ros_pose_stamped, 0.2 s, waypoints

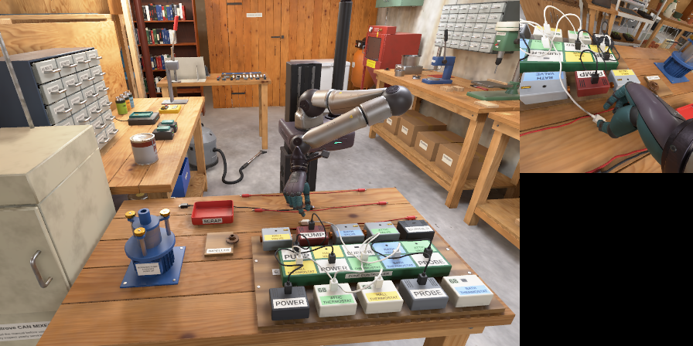R 418 -124 63, 22 25 -94, 75 -67 0, 14, tips 15 27 124, 15 67 125, 7 43 74, -10 40 66, -21 39 59. Base. Camera 1284 -422 670, -88 14 -45, 16 99 -1
pose: {position: {x: 0.4181, y: -0.1235, z: 0.0633}, orientation: {x: -0.899, y: -0.403, z: -0.156, w: 0.070}}
gripper: {position: 0.0135}
thumb: {thumb_x: 0.0147, thumb_y: 0.0269, thumb_z: 0.1245}
index: {index_x: 0.0151, index_y: 0.0674, index_z: 0.1253}
middle: {middle_x: 0.0067, middle_y: 0.0435, middle_z: 0.0742}
ring: {ring_x: -0.0099, ring_y: 0.0401, ring_z: 0.0661}
little: {little_x: -0.0215, little_y: 0.0392, little_z: 0.0592}
base: {forward: 0.0000, left: 0.0000, turn_left: 0.000}

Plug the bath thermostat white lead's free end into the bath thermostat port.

pose: {position: {x: 0.4168, y: -0.1221, z: 0.0449}, orientation: {x: -0.899, y: -0.402, z: -0.156, w: 0.070}}
gripper: {position: 0.0134}
thumb: {thumb_x: 0.0148, thumb_y: 0.0270, thumb_z: 0.1245}
index: {index_x: 0.0146, index_y: 0.0676, index_z: 0.1254}
middle: {middle_x: 0.0066, middle_y: 0.0437, middle_z: 0.0737}
ring: {ring_x: -0.0100, ring_y: 0.0400, ring_z: 0.0654}
little: {little_x: -0.0213, little_y: 0.0392, little_z: 0.0593}
base: {forward: 0.0001, left: -0.0001, turn_left: 0.000}
